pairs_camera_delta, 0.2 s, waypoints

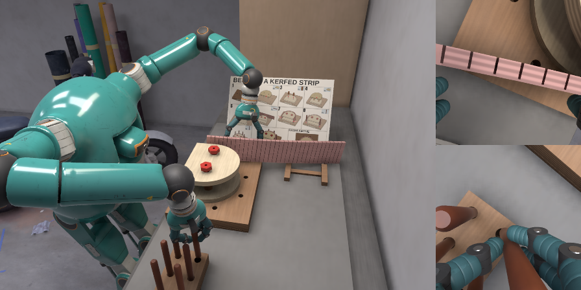R -61 228 776, 9 67 74, 89 -39 25, 5, tips 0 -12 145, 12 7 146, -12 13 147. L 95 -14 1171, -12 94 32, -98 -5 -21, 110, tips 0 64 146, 12 -63 147, -12 -63 147. Base. Camera 739, -6 -84 -53

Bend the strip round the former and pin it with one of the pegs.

R: position x=+0 y=+0 z=+0 grip=-5 thumb thumb_x=+0 thumb_y=+5 thumb_z=-2 index index_x=+0 index_y=+0 index_z=+0 middle middle_x=+0 middle_y=-9 middle_z=-4 | L: position x=+9 y=+1 z=-3 rotation rx=-0.5 ry=+2.6 rz=+2.5 grip=+1 thumb thumb_x=+0 thumb_y=+0 thumb_z=-1 index index_x=+0 index_y=+0 index_z=+0 middle middle_x=+0 middle_y=+0 middle_z=+0 | base forward=+0 left=+0 turn_left=+0.0
